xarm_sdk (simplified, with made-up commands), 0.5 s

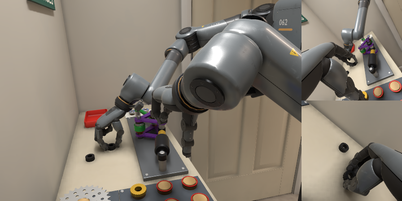R 680 -116 17, 0 0 -100, 100 9 0, 20, tips 17 25 123, 25 62 125, 6 61 125, -14 43 56. L 517 165 190, 9 -33 -94, -25 91 -34, 96, tips 17 13 122, 29 -106 123, 6 -107 125, -13 -40 67. Base. Camera 602 583 395, -9 -95 -31, -99 12 -5
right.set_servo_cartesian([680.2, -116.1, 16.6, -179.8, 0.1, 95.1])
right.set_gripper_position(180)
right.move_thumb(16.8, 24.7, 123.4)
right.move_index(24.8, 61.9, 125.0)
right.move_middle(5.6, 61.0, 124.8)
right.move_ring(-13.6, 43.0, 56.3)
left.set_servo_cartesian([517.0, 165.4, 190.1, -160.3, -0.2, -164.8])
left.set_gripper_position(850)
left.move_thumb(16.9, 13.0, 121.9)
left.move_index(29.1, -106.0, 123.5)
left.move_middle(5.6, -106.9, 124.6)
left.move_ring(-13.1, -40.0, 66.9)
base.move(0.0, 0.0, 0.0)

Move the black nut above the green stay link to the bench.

right.set_servo_cartesian([680.3, -116.4, 18.5, -180.0, 0.1, 95.2])
right.set_gripper_position(65)
right.move_thumb(16.7, 23.6, 123.5)
right.move_index(24.8, 63.0, 125.0)
right.move_middle(5.6, 62.0, 124.7)
right.move_ring(-13.5, 43.1, 56.3)
left.set_servo_cartesian([516.8, 165.0, 190.3, -160.3, -0.2, -164.8])
left.move_thumb(16.9, 12.7, 121.9)
left.move_ring(-12.9, -39.7, 67.0)
